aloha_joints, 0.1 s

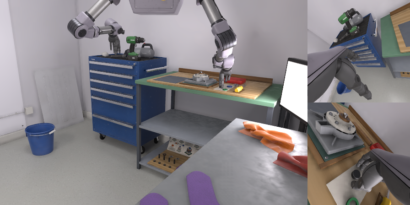R joints -30 28 101 20 -33 8, 304 -418 873, 0 0 -100, 100 1 0, 45, tips 15 18 124, 23 78 126, 5 76 126, -11 40 66, -27 38 60. L joints -36 40 139 7 -67 43, 320 360 1078, 0 0 -100, -99 -17 0, 96, tips 15 12 123, 26 -105 124, 5 -106 125, -16 -106 122, -40 -102 103. Torso joints 653. Base. Camera -1440 -279 1243, 94 19 -29, 20 -98 1
[-0.623, 0.701, 2.433, 0.129, -1.169, 0.757, 1.00, 0.015, 0.012, 0.123, 0.026, -0.105, 0.124, 0.005, -0.106, 0.125, -0.016, -0.106, 0.122, -0.040, -0.102, 0.103, -0.528, 0.487, 1.756, 0.351, -0.570, 0.146, 0.47, 0.015, 0.018, 0.124, 0.023, 0.078, 0.126, 0.005, 0.076, 0.126, -0.011, 0.040, 0.066, -0.027, 0.038, 0.060, 0.653, 0.000, 0.000, 0.000]

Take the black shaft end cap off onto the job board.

[-0.620, 0.694, 2.434, 0.129, -1.172, 0.751, 1.00, 0.015, 0.012, 0.123, 0.026, -0.105, 0.124, 0.005, -0.106, 0.125, -0.016, -0.106, 0.122, -0.040, -0.102, 0.103, -0.572, 0.542, 1.840, 0.328, -0.602, 0.231, 0.26, 0.016, 0.034, 0.121, 0.023, 0.071, 0.125, 0.005, 0.068, 0.123, -0.011, 0.040, 0.063, -0.027, 0.038, 0.057, 0.653, 0.000, 0.000, 0.000]
